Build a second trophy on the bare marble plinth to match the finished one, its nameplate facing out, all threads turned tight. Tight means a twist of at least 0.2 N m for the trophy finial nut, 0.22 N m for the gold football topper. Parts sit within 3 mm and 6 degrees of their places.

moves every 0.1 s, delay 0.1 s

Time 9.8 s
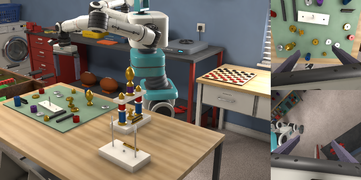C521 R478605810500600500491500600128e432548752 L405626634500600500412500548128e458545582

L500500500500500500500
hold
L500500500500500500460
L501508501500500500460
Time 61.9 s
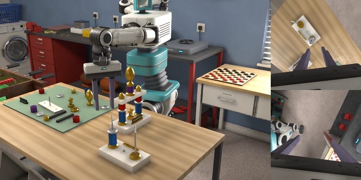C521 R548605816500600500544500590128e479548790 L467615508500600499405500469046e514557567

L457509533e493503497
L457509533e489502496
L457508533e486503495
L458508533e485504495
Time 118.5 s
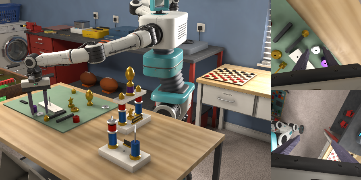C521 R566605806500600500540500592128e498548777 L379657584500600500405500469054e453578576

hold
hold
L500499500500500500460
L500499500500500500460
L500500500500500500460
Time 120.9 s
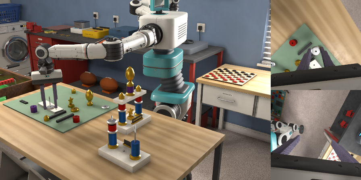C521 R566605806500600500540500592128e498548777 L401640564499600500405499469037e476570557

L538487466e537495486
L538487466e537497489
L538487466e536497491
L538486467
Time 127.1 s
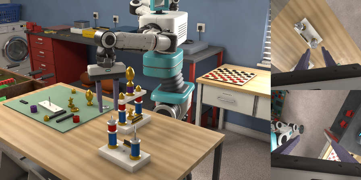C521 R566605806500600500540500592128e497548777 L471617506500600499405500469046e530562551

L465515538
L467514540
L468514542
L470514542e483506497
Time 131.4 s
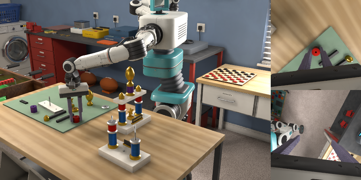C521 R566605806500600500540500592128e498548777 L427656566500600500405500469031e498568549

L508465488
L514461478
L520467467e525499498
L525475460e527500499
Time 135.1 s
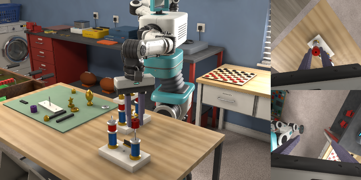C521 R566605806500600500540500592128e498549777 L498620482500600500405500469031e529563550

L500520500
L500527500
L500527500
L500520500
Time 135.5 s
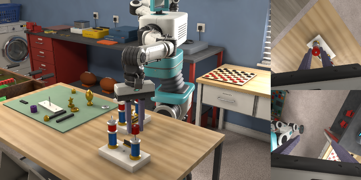C521 R566605806500600500540500592128e498549777 L498628482500600500405500469031e530567550

L500511500500500500513
hold
hold
hold
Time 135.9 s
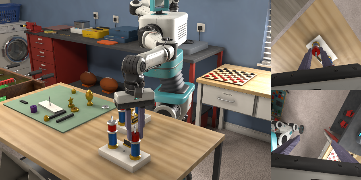C521 R566605806500600500540500592128e498549777 L498633483500600500405500469031e530570550

hold
hold
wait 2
L500489500
L500476500
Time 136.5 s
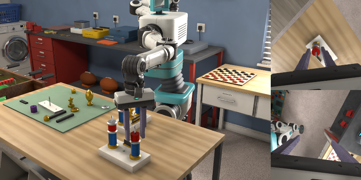C521 R566605806500600500540500592128e498549777 L498633483500600500405500469044e530570550

L498462504
L495455510500500500509
L490457521e512484505
L485464532
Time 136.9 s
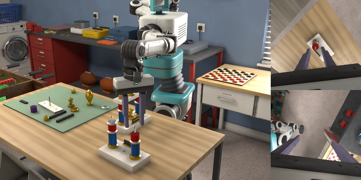C521 R566605806500600500540500592128e498549777 L497618484500600500405500469044e530562551

L480478540
L478491546
L477499549
L477503550e513508504
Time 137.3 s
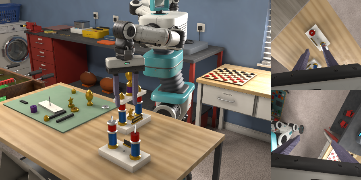C521 R566605806500600500540500592128e498548777 L489608501500600499405500469053e539559554

L477504550e508510502
L478504550
L479504551
L481504552
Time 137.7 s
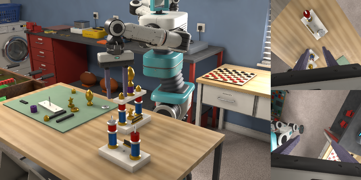C521 R566605806500600500540500592128e498548777 L479609522500600499405500469053e544562555

L482504552
L483504552e494504497
L484504553
L485504553
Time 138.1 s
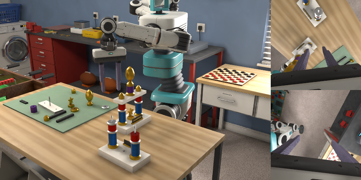C521 R566605806500600500540500592128e498548777 L471610544500600499405500469053e543562555

L487504554
L487504554
L487503554e477499492
L487504554e470501491
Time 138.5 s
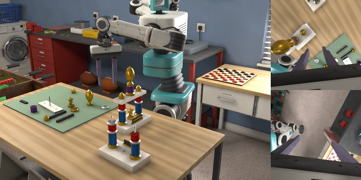C521 R566605806500600500540500592128e497548777 L466612567500600499405500469053e537561553

L488507553e464500492
L488511552
L489521547
L491532541
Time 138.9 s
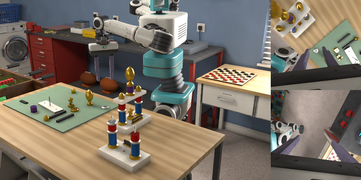C521 R566605806500600500540500592128e498548777 L460615590500600499405500469053e522560549

L493542530
L496548519
L498552509
L499551503e489501501
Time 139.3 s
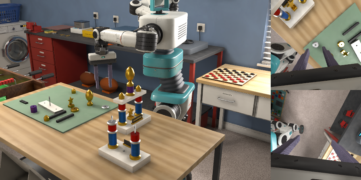C521 R566605806500600500540500592128e498548777 L457632603501600499405500469053e508560549

L500542501e491503500
L500529500
L500515500
hold
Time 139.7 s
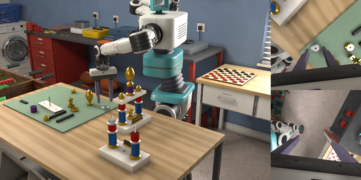C521 R566605806500600500540500592128e498548777 L457650604500600500405500469053e503560549

hold
hold
L501509500
L501517500
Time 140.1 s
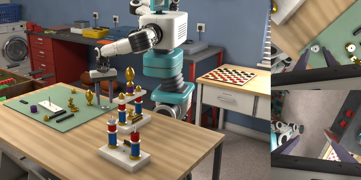C521 R566605806500600500540500592128e498548777 L457652604500600500405500469053e503560549

L500516500
L500510500
hold
L500501500
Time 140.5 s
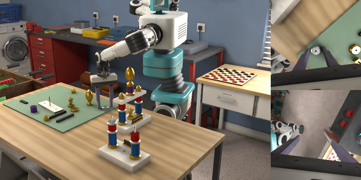C521 R566605806500600500540500592128e498548777 L458658604500600500405500469053e500561550

hold
L500500500500500500460
L500500500500500500460
L500500500500500500460
hold
L500500500500500500462
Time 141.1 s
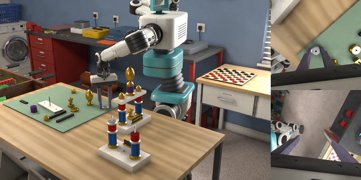C521 R566605806500600500540500592128e498548777 L458658604500600500405500469038e500561550

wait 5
L500489499
L499477494
L496471480
L493471466e534493499
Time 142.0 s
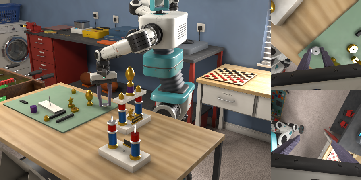C521 R566605806500600500540500592128e498548777 L457653603500600500405500469037e504560549

L491476456e533494501
L490482451e527494502
L489485449e521496502
L490486448e516497502
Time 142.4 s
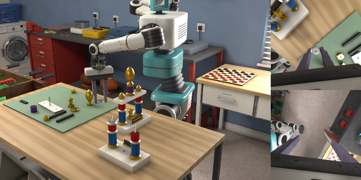C521 R566605806500600500540500592128e498548777 L454642585500600501405500469037e518556549

L492485448e512497502
L496485448e510497502
L500485449e510498502
L504484448e511499502
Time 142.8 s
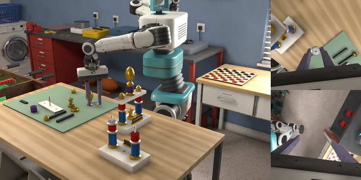C521 R566605806500600500540500592128e498548777 L450636562500600501405500469037e523555550

L510483449e511499502
L515483451e512497503
L520484453e512499503
L524484455
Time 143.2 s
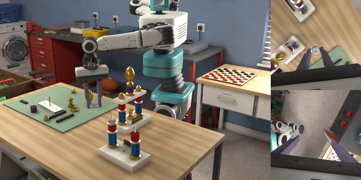C521 R566605806500600500540500592128e498548777 L454628540500600501405500469037e528555551

L527484457
L531484458
L533484459
L533484460
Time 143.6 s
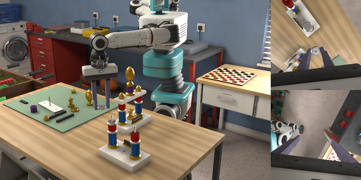C521 R566605806500600500540500592128e498548777 L466621521500600501405500469037e534554553

L533484460
L533484460e500500500
L533485460
L533486460
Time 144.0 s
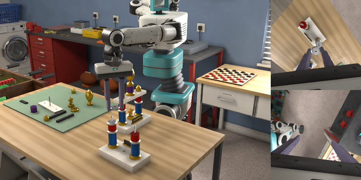C521 R566605806500600500540500592128e498548777 L481614503499600501405500469037e536553554

L533490460
L530498462
L521513474
L511524486
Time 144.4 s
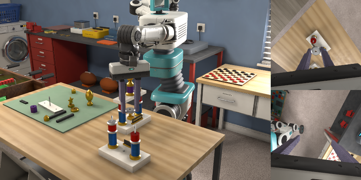C521 R566605806500600500540500592128e498548777 L495610486499600501405499469037e529553552

L504521495
L500511499
L499504500
hold
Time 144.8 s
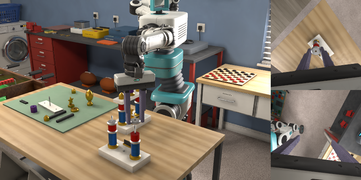C521 R566605806500600500540500592128e498548777 L498618483500600500405500469037e528557551

hold
hold
L500503500
L500507500
L500509500
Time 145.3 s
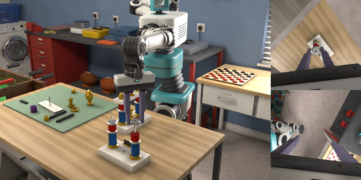C521 R566605806500600500540500592128e498548777 L498618482500600500405500469037e528557551

L500507500
L500504500
hold
hold
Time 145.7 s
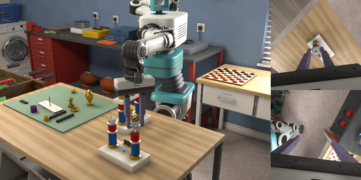C521 R566605806500600500540500592128e498548777 L498621482500600500405500469037e529558551

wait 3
L501500500
hold
hold
L500511500
L500520500
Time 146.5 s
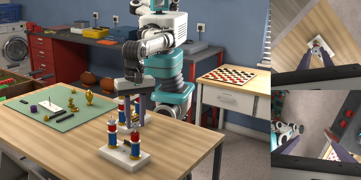C521 R566605806500600500540500592128e498548777 L498622482500600500405500469037e529558551

L500518500
L500510500500500500514
hold
hold
